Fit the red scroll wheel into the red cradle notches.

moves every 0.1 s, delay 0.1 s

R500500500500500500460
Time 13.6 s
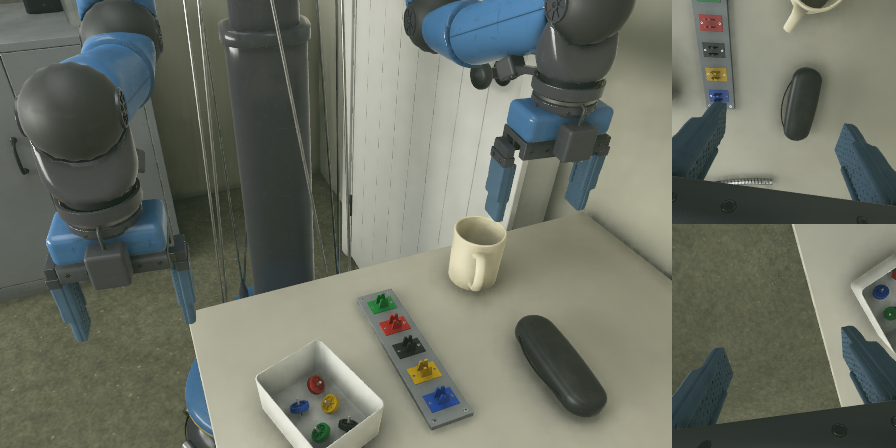C537 R450604346500600500598500522094e434556423 L560592379500600500598500522094e540558452

R504502499499498500460
R509505498499494501460
R517510497498487502460
R526515494496481502460
R533520493496476503460
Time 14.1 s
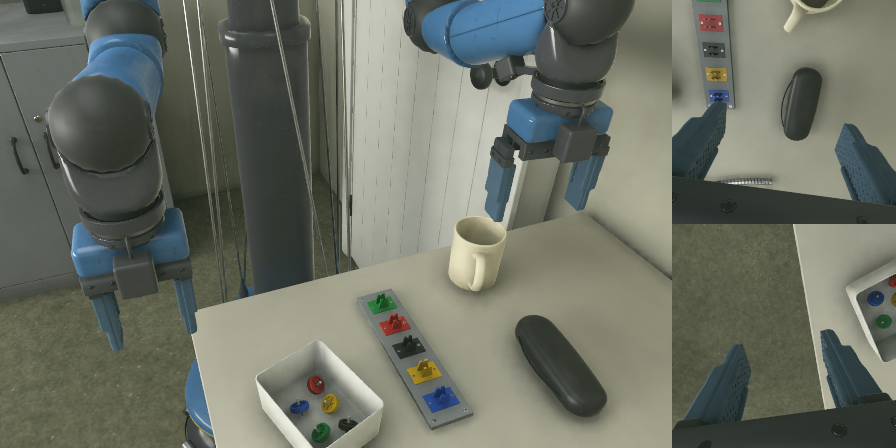C537 R456608344498600497594503535055e435556423 L560593379500600500598500522094e540558452

R538522491495473505460
R540523491495472506468
R541524491495472506500
R538523491496473505500
R535520492497475505500
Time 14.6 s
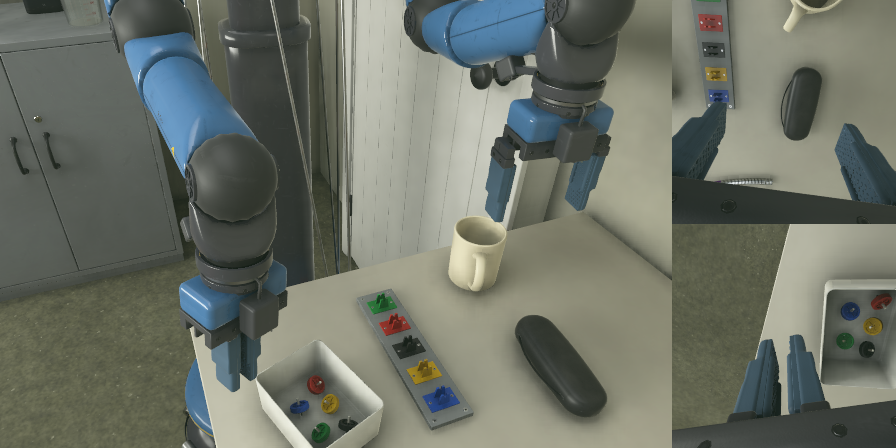C537 R477621339492599487563515576012e445552419 L560593379500600500598500522094e540558452

R528515494497480505500
R519511496498486504500
R510506498499493502500
hold
hold
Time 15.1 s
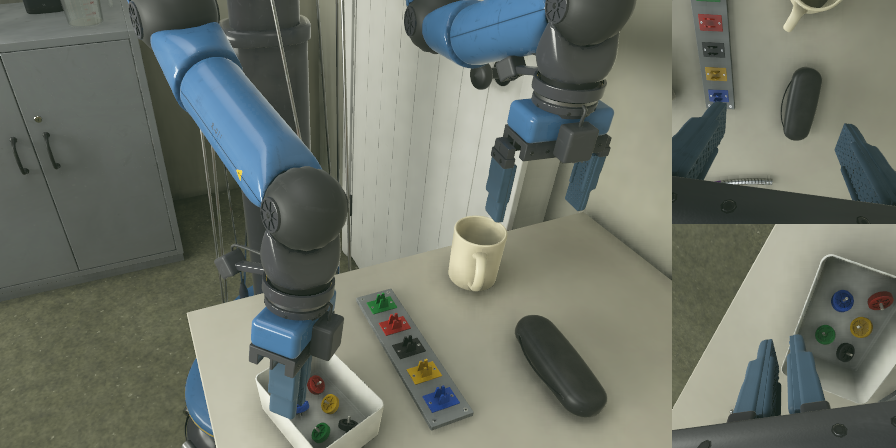C537 R488627337489598481539521590012e455546413 L560593379500600500598500522094e540558452

hold
R500500501500500499500
R503501506499502495500
R505502512499506489500
R508504520499510482500
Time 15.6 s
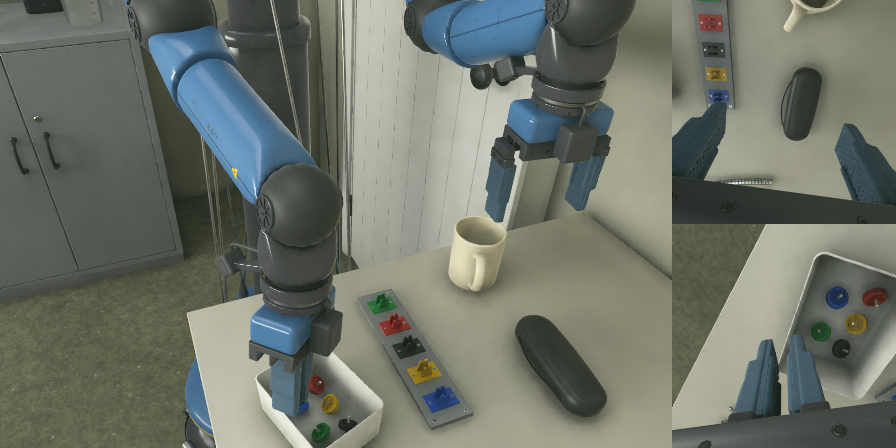C537 R489628339494598481542520588012e453547415 L560593379500600500598500522094e540558452

R512505526499514476500
R513506529500515474500
R512506528502514474500
R510505522502511479500
R508503514502507486500
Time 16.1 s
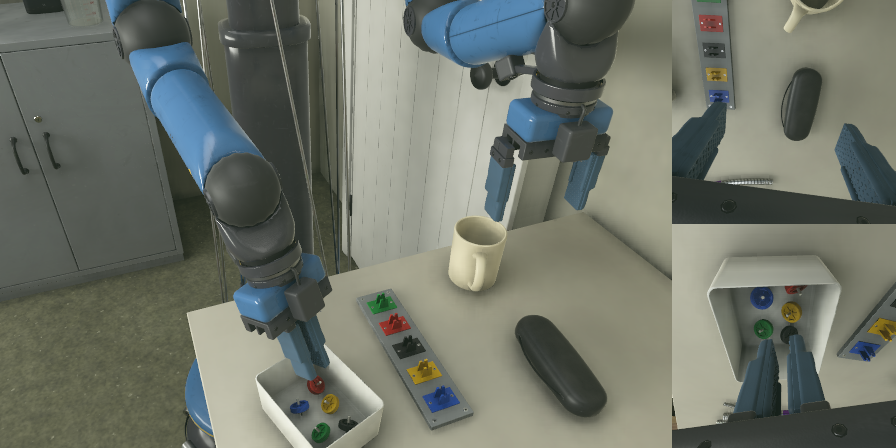C537 R495631353532592478567495574012e441559433 L560592379500600500598500522094e540558452

R504502507501503492500
R501501502
hold
hold
R500508501
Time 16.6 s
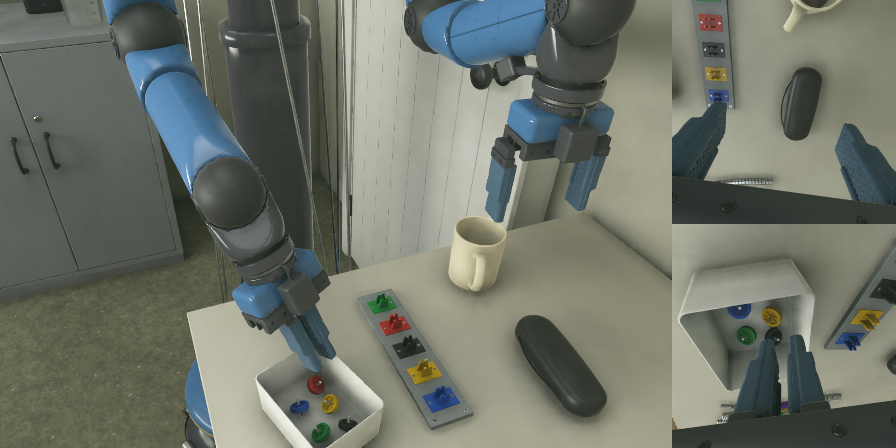C537 R497631355540589477569487571012e437561438 L560593379500600500598500522094e540558452

R501517501
R502524501
R501526502
R501520502
R501512501
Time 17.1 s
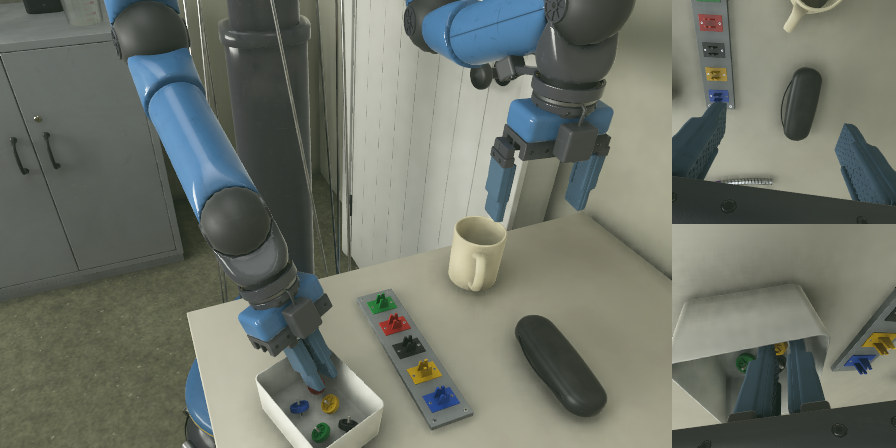C537 R497642356540589478569487571012e439560435 L560593379500600500598500522094e540558452

hold
R500501501
R500500500
hold
hold
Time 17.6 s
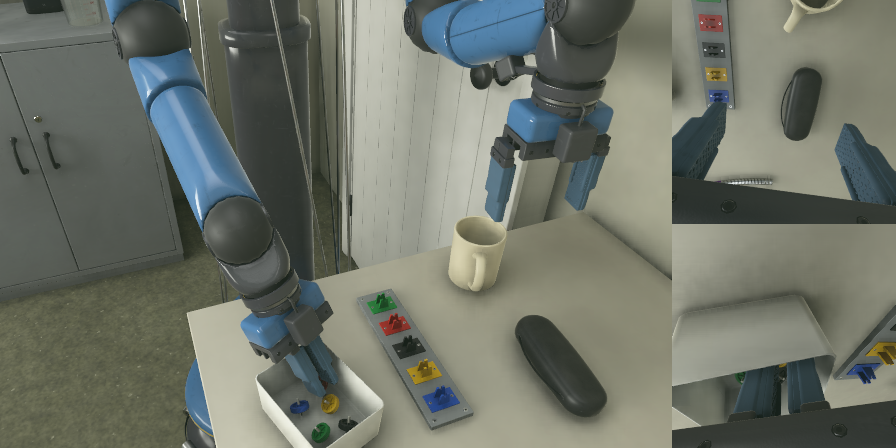C537 R498644356540589477569487571012e440559434 L560593379500600500598500522094e540558452

R500500500500500500488
hold
hold
hold
hold
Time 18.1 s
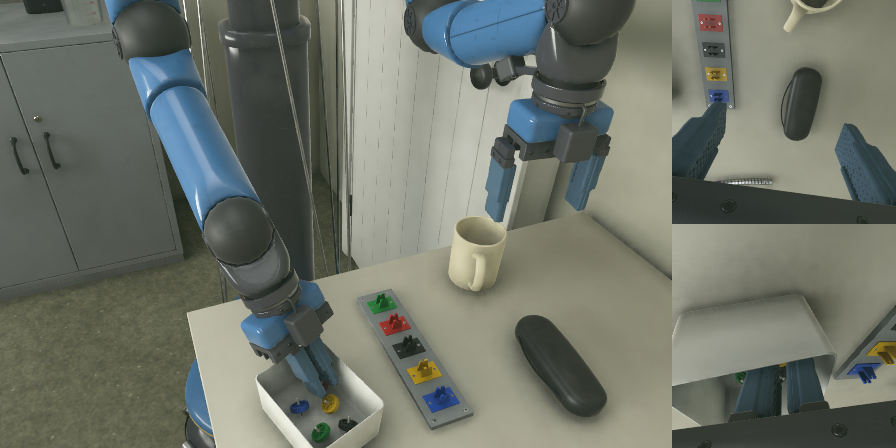C537 R498644356540589477569487571004e440559433 L560593379500600500598500522094e540558452

hold
hold
hold
hold
hold
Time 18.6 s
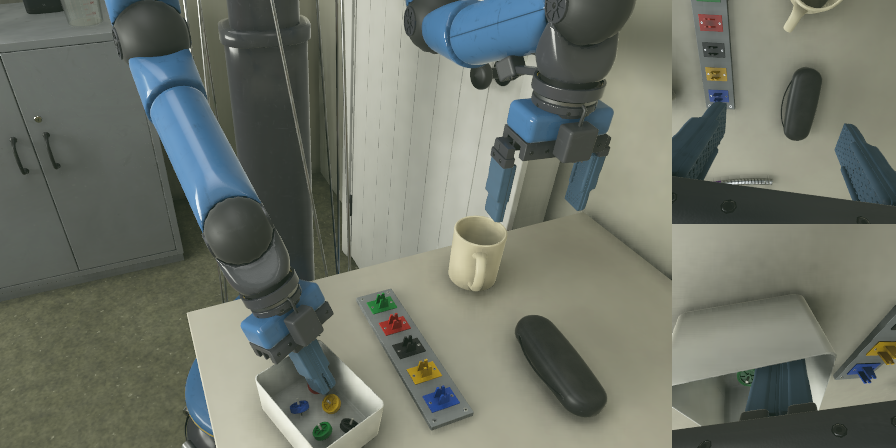C537 R498644356540589477569487571001e440559433 L560593379500600500598500522094e540558452

R499492500
R499483500
R499472499
R498465499
R498468499
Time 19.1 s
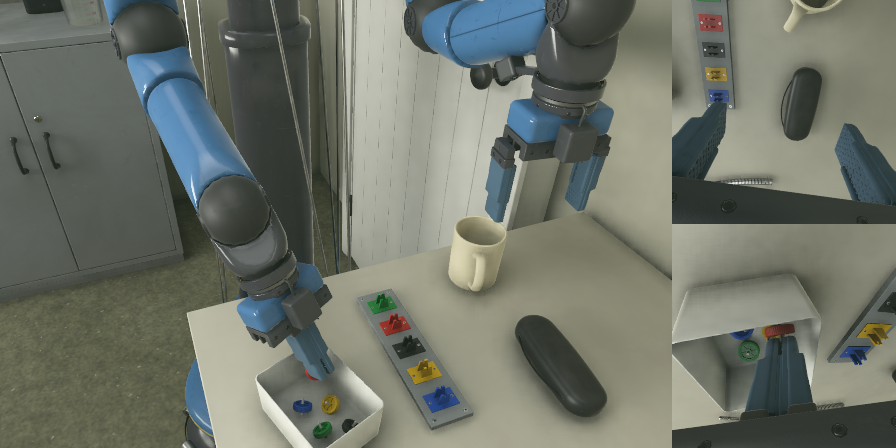C537 R497635355540589477569487571001e438560436 L560593379500600500598500522094e540558452

R499478500
R500488499
hold
hold
hold
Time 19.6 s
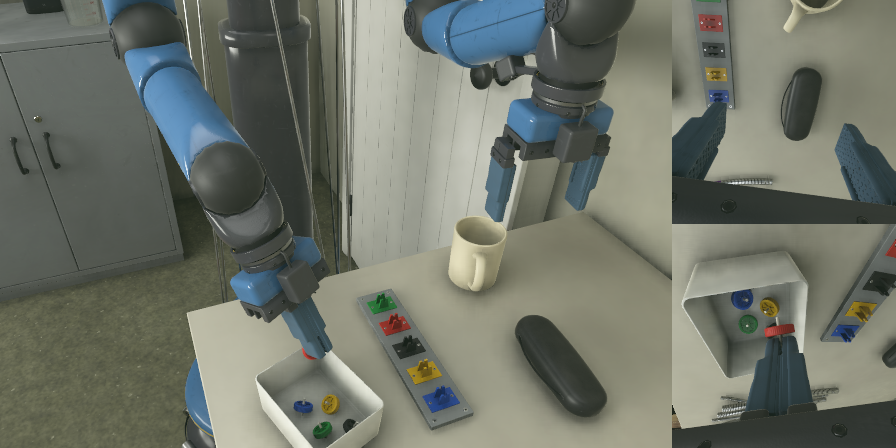C537 R497627355540589477569487571001e437561438 L560593379500600500598500522094e540558452

hold
hold
hold
hold
hold
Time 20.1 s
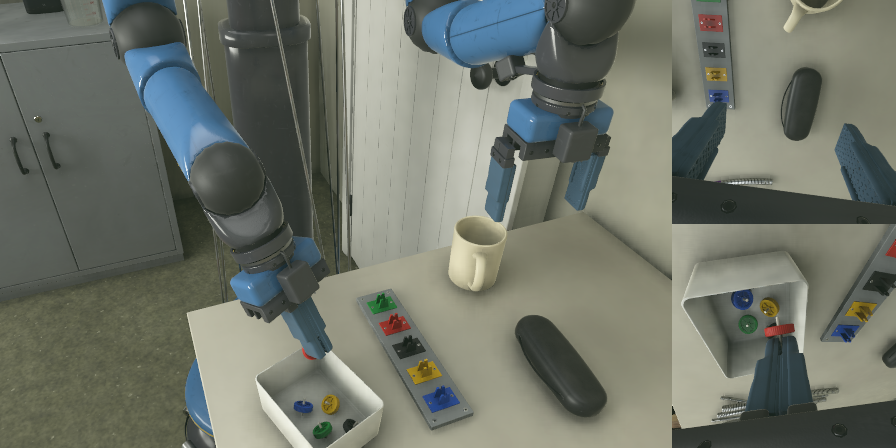C537 R497627355540589477569487571001e437561438 L560593379500600500598500522094e540558452

R500492500
R502486502500499501500
R509492508499494502500
R517503515498488503500
R524517521497483504500
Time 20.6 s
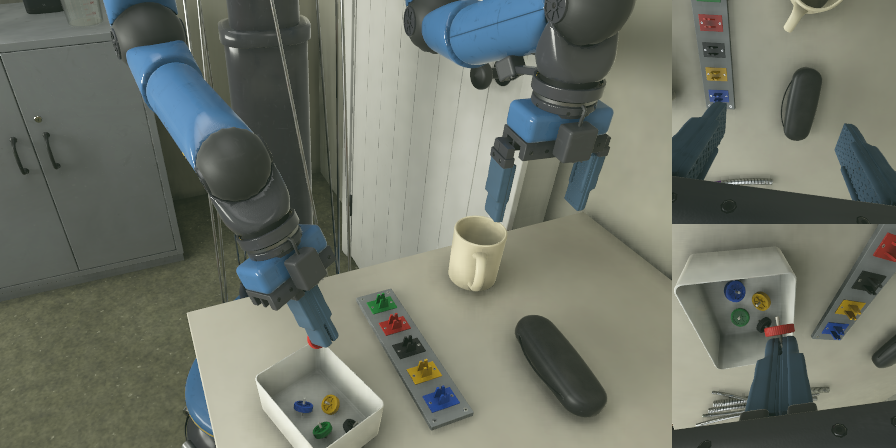C537 R500624358539589479565489576001e437561439 L560593379500600500598500522094e540558452

R527527525497480505500
R528531525497479505500
R525531523497481504500
R516528516498487502500
R508523509499493501500
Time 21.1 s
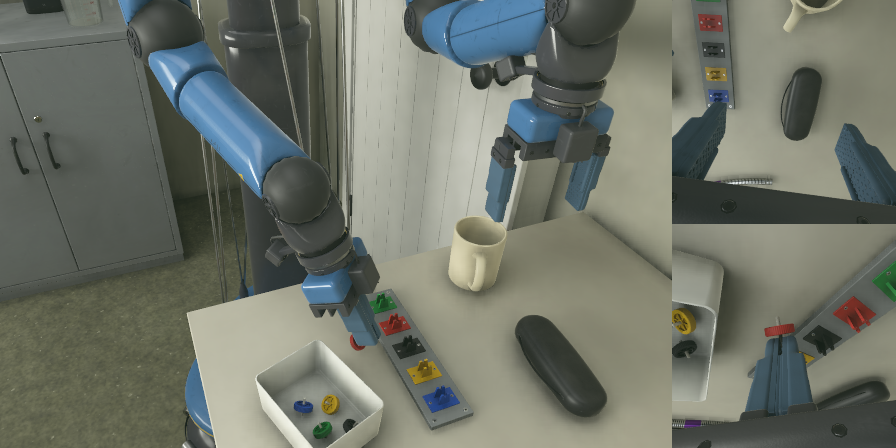C537 R514639370538592488535498594001e444559437 L560593379500600500598500522094e540558452

R503515503
R500509501
hold
R500501500500500499534
hold
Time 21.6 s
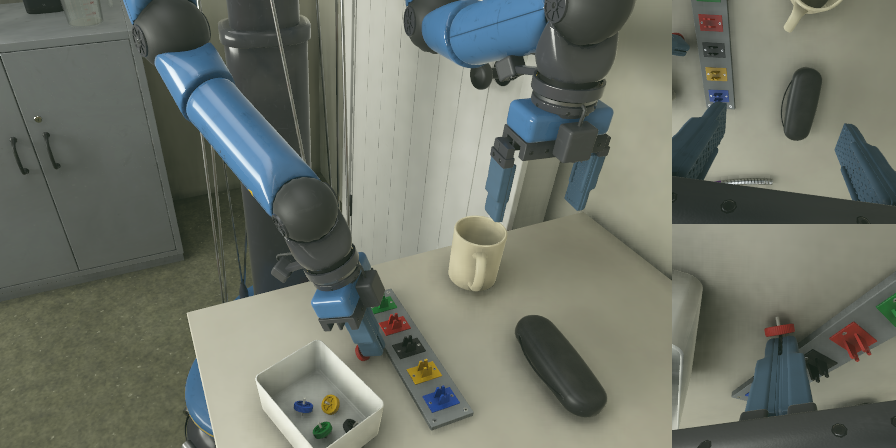C537 R515645371538592489531499595001e447558434 L560593379500600500598500522094e540558452

R500500500500500500500
hold
hold
hold
hold
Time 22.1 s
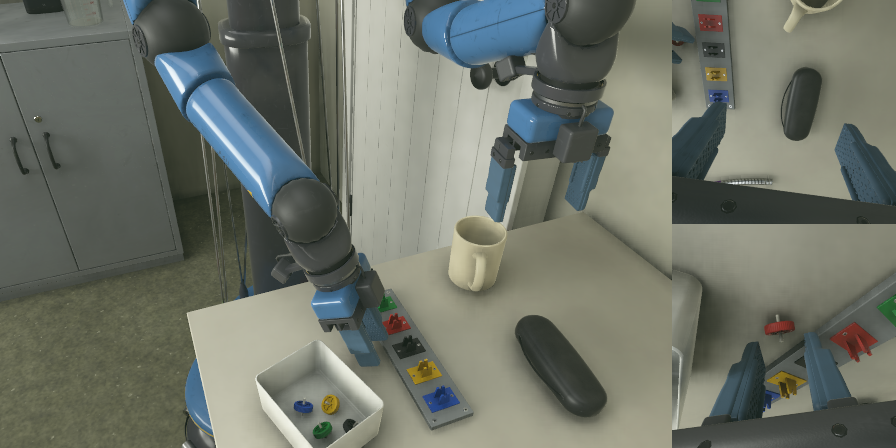C537 R515645371538592489531499595035e447558434 L560593379500600500598500522094e540558452

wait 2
R496501501501500505500
R492503503503500511500
R490504504505500516500
R489504504505501518500
R493505502503501512500
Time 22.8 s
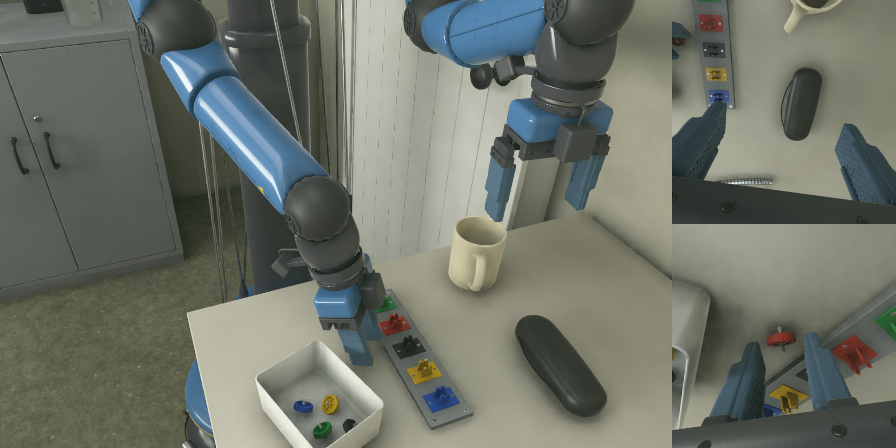C537 R512647372524597493531499595035e450556432 L560593379500600500598500522094e540558452

R497506502502500505465
R498504501
hold
hold
hold
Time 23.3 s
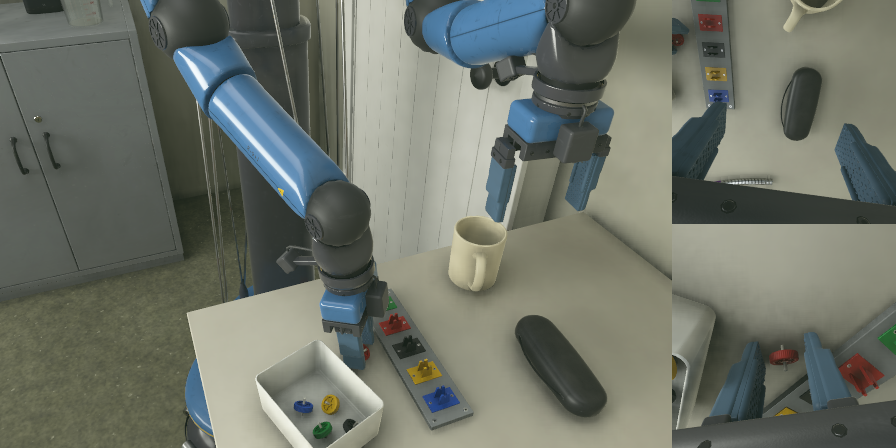C537 R510649373513599496532500595035e455553428 L560593379500600500598500522094e540558452

hold
hold
hold
R502498502496493500500
R504497503493485500500
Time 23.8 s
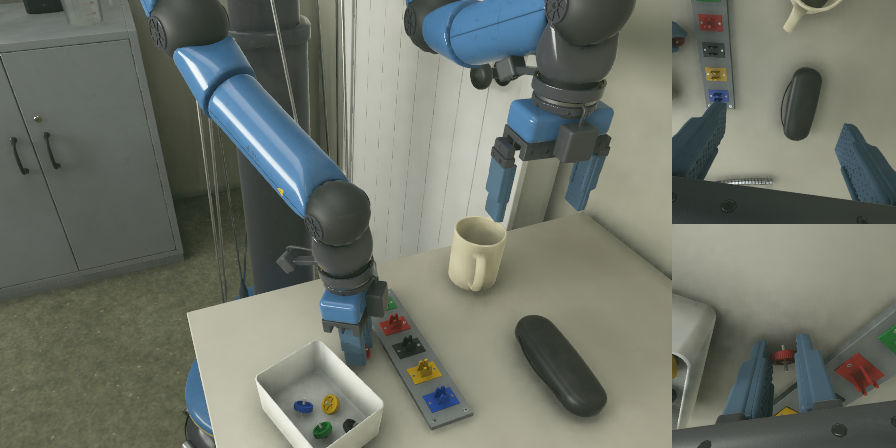C537 R510649373513599496532500595023e455553428 L560593379500600500598500522094e540558452

R505497504490479501500
R506496505487475501500
R506496506486473502500
R507496506486473503500
R507495505486473504500
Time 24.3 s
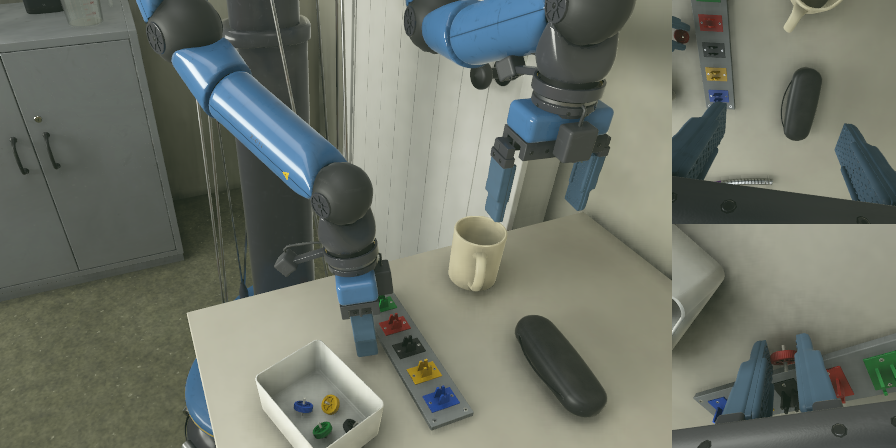C537 R513647375516597482491519598023e451558436 L560593379500600500598500522094e540558452

R507495505486473505500
R507496505486474507500
R507496505486474507500
R507496506486474508500
R507495506485475509500
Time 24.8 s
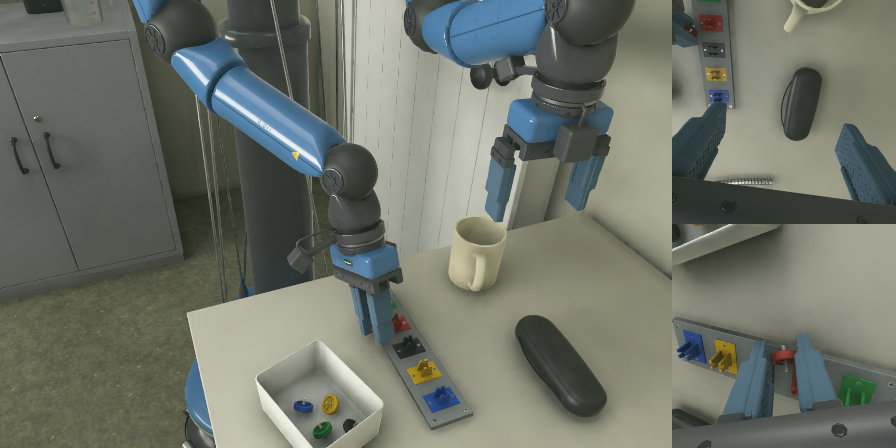C537 R517645378519592466443539572023e447560444 L560593379500600500598500522094e540558452

R506495505485476509500
R506496505485476510500
R507496505485476512500
R507495506485477513500
R508495507485477512500
